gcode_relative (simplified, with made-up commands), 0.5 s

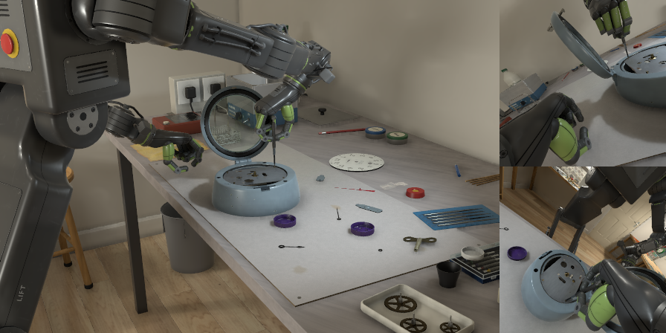R 501 -145 121, -8 4 -100, -88 47 9, 0, tips 18 36 106, 20 53 108, 7 45 62, -10 43 55, -22 42 50. L 450 78 26, 22 -29 -93, -91 29 -31, 3, tips 17 -34 107, 18 -60 107, 6 -43 74, -10 -40 66, -21 -39 59. Base. Camera -620 -997 554, 73 60 -33, 62 -78 -4

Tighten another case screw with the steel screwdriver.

T1 G91 G1 X0.2 Y-0.1 Z-2.3 A0.0 B0.1 C-0.9 S0.0
T2 G91 G1 X0.0 Y0.0 Z0.0 A0.0 B0.0 C0.0 S2.9
